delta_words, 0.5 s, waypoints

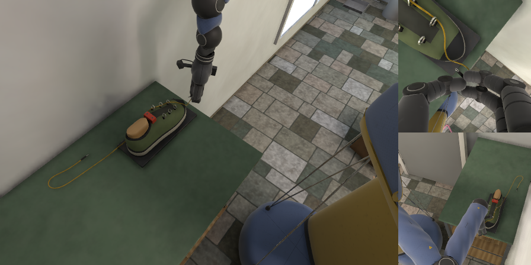R 24 716 625, -11 99 -3, 10 4 99, 0, tips 0 -9 158, 15 7 160, -15 4 159. Base. Camera 792, 4 84 54, 100 -5 0

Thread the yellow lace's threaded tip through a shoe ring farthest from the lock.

R left 1 up 14 away 2 cw 17 tipright 3t500503498i500498499m500498499 B500500500
